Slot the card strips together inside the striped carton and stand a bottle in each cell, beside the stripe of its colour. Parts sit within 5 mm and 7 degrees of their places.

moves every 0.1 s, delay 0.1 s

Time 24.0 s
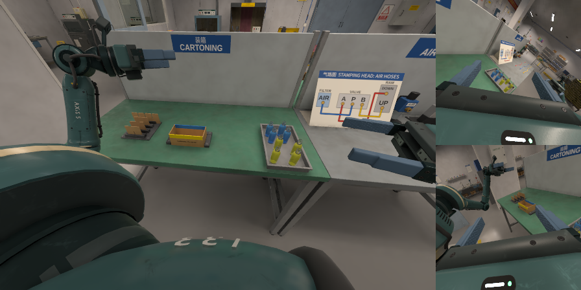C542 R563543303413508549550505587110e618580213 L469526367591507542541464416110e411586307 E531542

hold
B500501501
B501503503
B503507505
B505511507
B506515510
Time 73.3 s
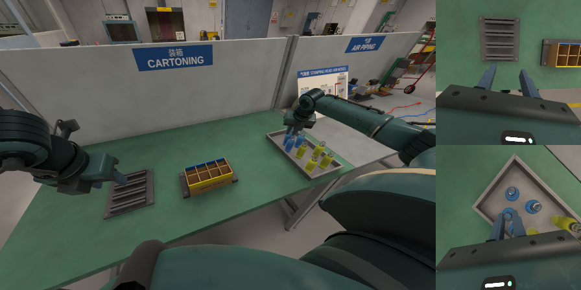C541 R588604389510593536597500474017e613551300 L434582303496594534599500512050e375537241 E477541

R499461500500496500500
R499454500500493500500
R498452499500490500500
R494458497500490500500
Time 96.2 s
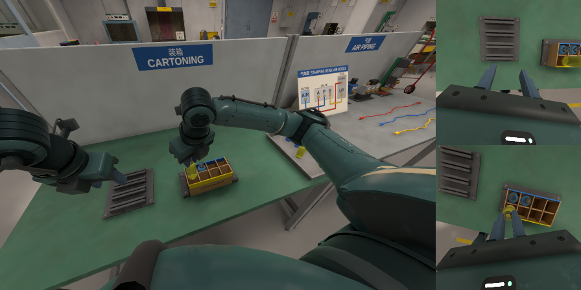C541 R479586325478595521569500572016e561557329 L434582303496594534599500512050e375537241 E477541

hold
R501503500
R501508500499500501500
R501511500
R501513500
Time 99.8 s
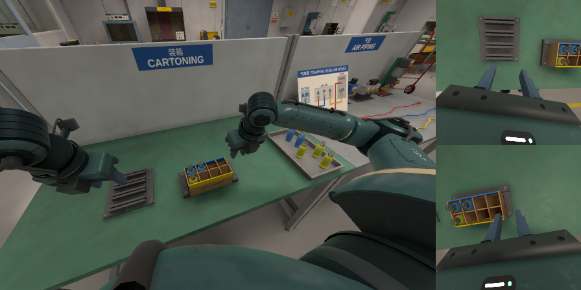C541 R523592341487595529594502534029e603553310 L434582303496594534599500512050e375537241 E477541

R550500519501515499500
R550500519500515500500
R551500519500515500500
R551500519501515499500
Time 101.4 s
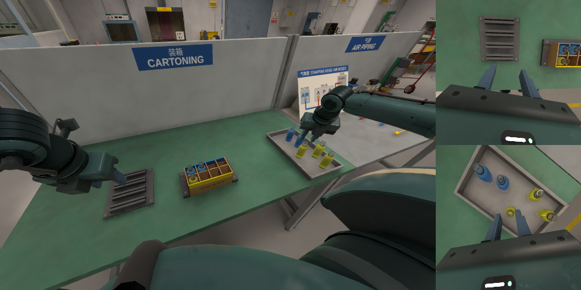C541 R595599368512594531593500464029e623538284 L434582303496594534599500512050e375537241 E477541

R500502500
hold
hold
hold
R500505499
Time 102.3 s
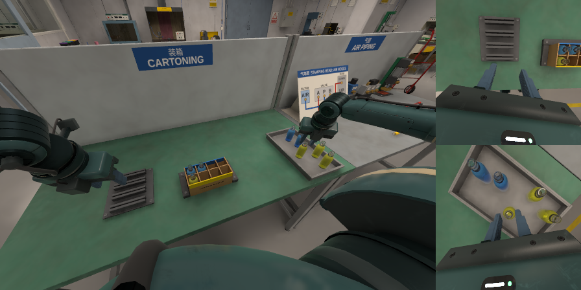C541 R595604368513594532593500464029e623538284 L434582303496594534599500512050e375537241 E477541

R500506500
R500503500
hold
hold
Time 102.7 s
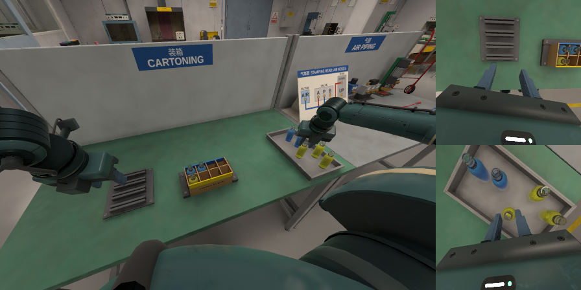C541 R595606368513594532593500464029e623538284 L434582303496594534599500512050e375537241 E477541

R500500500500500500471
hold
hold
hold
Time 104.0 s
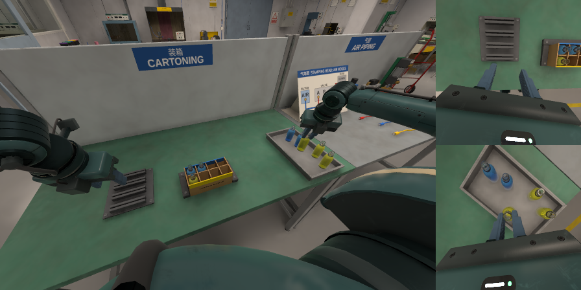C541 R589591365510594534596500474016e624536283 L434582303496594534599500512050e375537241 E477541

R450491482499485500500
R448495481499485500500
R449497481500485501500
R448497481500485501500
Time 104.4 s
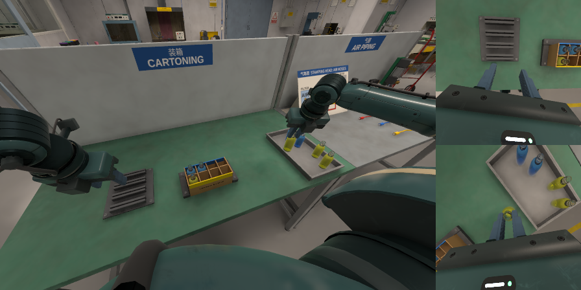C541 R567586357502594534600499496016e621540288 L434582303496594534599500512050e375537241 E477541

R448497481500486500500e487513525
R448497481500486500500e483512528
R448497481500485500500
R448497481499485500500
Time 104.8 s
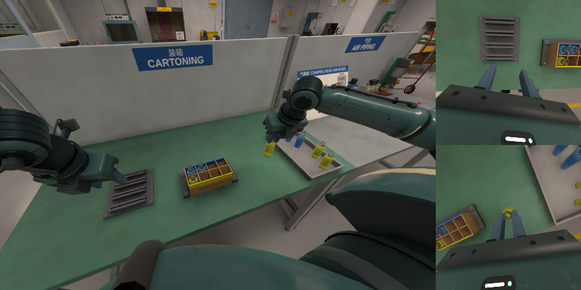C541 R544585349494594534598499518016e614546300 L434582303496594534599500512050e375537241 E477541

R448497481499485500500
R448497481500485500500
R448496480500485501500
R448496480499485501500
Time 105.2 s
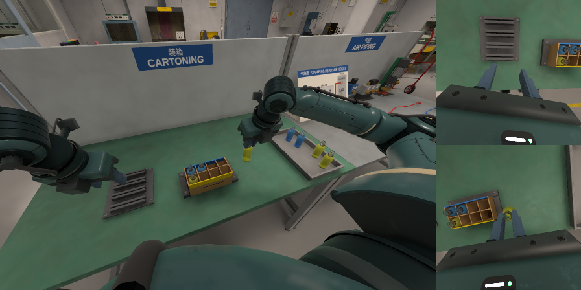C541 R521583340487594532592499540016e599552314 L434582303496594534599500512050e375537241 E477541

R449497481500485500500
R449499481500485500500
R451502482500487500500
R461505485500491501500
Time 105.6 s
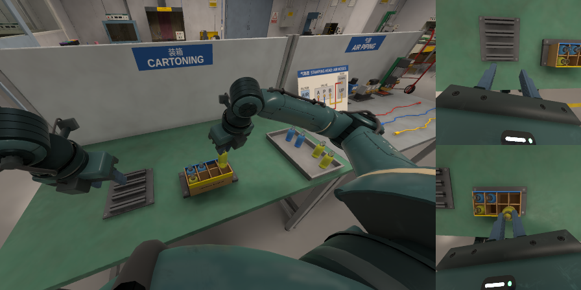C541 R499582332480594528581500559016e579555325 L434582303496594534599500512050e375537241 E477541

R473508489500495501500
R485508494
R494507498500499500500
R499505500
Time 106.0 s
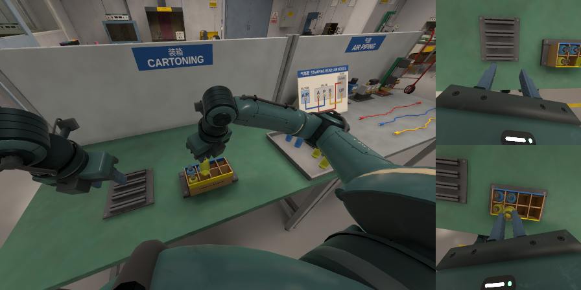C541 R488585328478594526576500565016e571558327 L434582303496594534599500512050e375537241 E477541

hold
hold
R500500500
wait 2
R500505500
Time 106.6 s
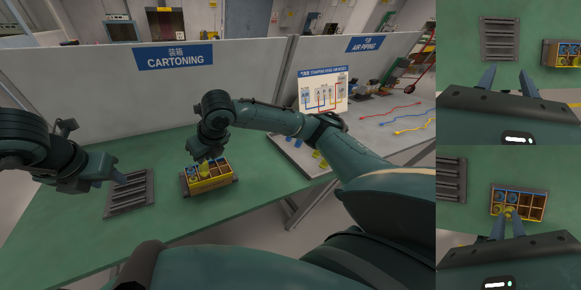C541 R488586328478594526576500565016e571558327 L434582303496594534599500512050e375537241 E477541

R500510501499500501500
R501514501
R501517500
R500523500
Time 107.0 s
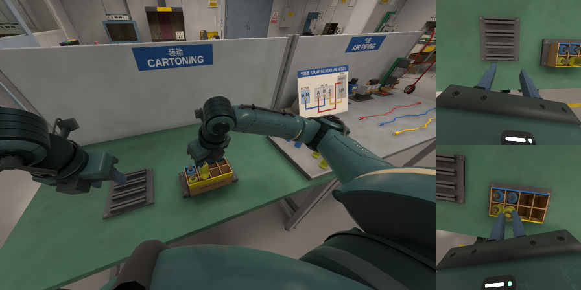C541 R488592328477594525576501565016e573561326 L434582303496594534599500512050e375537241 E477541

R500527500
R500526500
R500521499
R500514500
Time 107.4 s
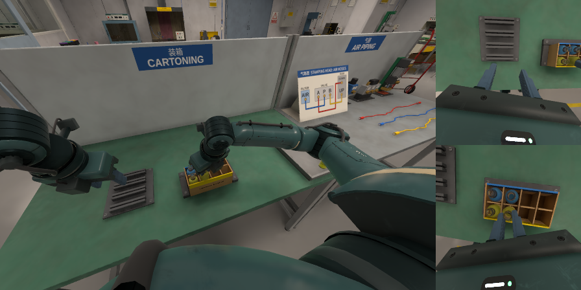C541 R488603328477594525576501565016e575565324 L434582303496594534599500512050e375537241 E477541

R500508500
R500503500
hold
hold
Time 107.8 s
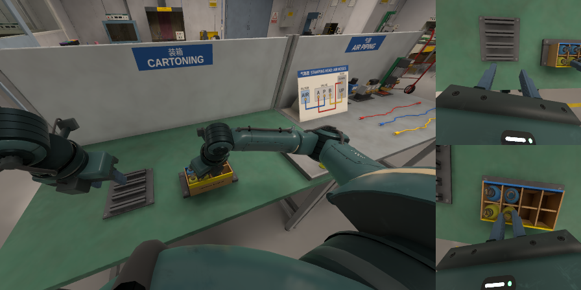C541 R488605328477594525576501565016e575566323 L434582303496594534599500512050e375537241 E477541

R500500500500500500513
hold
hold
hold
hold
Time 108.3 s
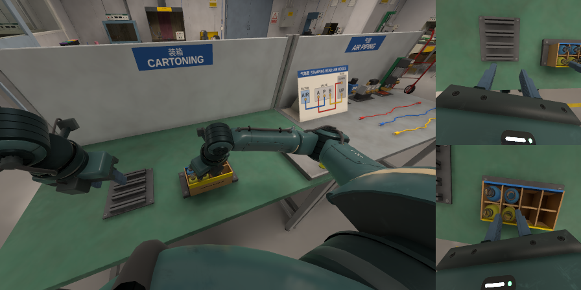C541 R488605328477594525576501565029e575566323 L434582303496594534599500512050e375537241 E477541

hold
R500493500
R501486501
R505478504500501500500
R513474509500503500500
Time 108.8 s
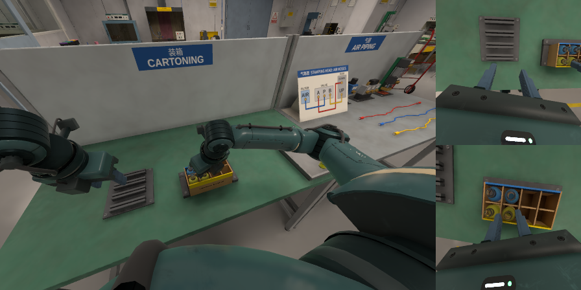C541 R489601328477594525576501565029e576564324 L434582303496594534599500512050e375537241 E477541

R526477517500507500500
R536484524501510501500
R542491529501512501500
R545497530500513500500
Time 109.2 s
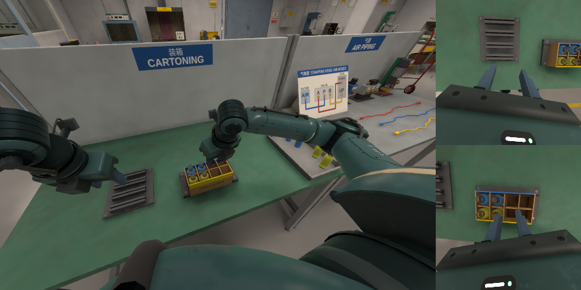C541 R501592337479593529583501555029e588558320 L434582303496594534599500512050e375537241 E477541

R546500531500513500500
R545500531501512500500
R545500530501512500500
R546500530501513500500
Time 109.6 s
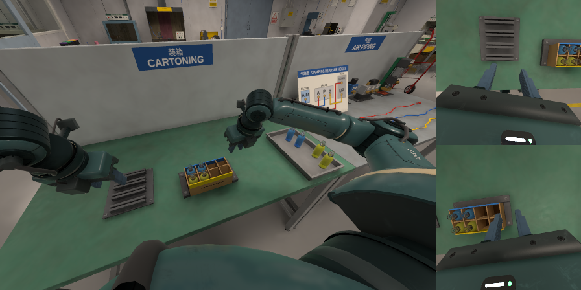C541 R521592350485593533592501539029e603554311 L434582303496594534599500512050e375537241 E477541

R546499531501513500500
R545500530501513499500
R545500530501513499500
R545500530501512500500
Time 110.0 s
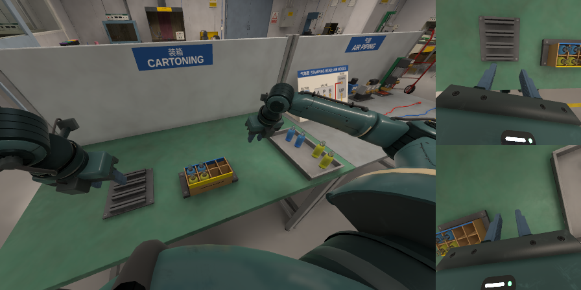C541 R541592364492593536598501520029e610550304 L434582303496594534599500512050e375537241 E477541

R545500530501512500500
R546500530501513500500
R546499531501513500500
R545499530501512499500
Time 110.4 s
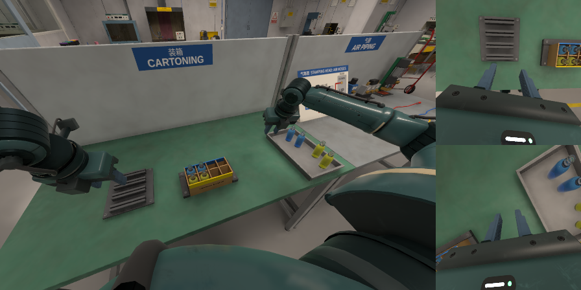C541 R562592377499593537600501501029e613548300 L434582303496594534599500512050e375537241 E477541

R545500530501512499500
R545501530501513500500e497498504
R544503530501513500500
R541506527501511499500
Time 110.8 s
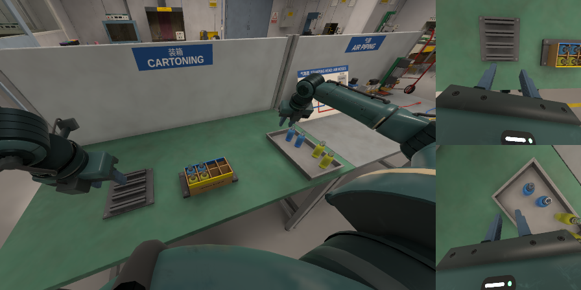C541 R581593390506592538598501482029e612548302 L434582303496594534599500512050e375537241 E477541

R531511520501508499500
R520513514
R510512507501502499500
R503508503
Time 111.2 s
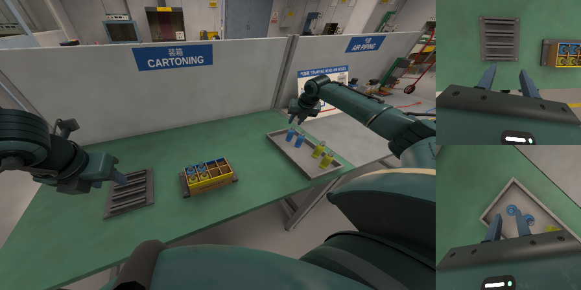C541 R594598398511592537596500472029e609550305 L434582303496594534599500512050e375537241 E477541

R501505501500500500500
R500502500
hold
hold
